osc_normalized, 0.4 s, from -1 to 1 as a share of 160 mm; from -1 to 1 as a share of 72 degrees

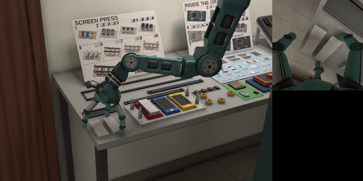R 465 227 886, 10 12 -99, -64 -75 -15, 132, tips 0 -74 152, 64 37 152, -64 37 153. Base. Camera -69 1199 1596, 35 -82 -46, -92 -39 1

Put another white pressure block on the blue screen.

[-0.001, 0.001, -0.030, 0.000, 0.000, 0.000, -0.71, 0.000, 0.032, 0.000, -0.018, -0.012, 0.000, 0.018, -0.011, 0.000, 0.000, 0.000, 0.000]
